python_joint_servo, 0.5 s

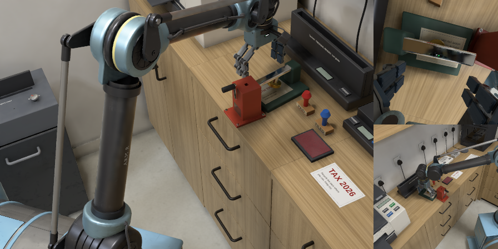R joints -74 22 111 -1 90 110, 455 668 868, 0 -1 -100, -60 -80 1, 117. Camera 784 -616 1911, -30 66 -69, 94 34 -8
arm.servo_j([-1.286, 0.381, 1.932, -0.011, 1.577, 1.926])
arm.gripper.move(0.117)

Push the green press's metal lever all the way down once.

arm.servo_j([-1.287, 0.371, 1.900, -0.011, 1.576, 1.928])
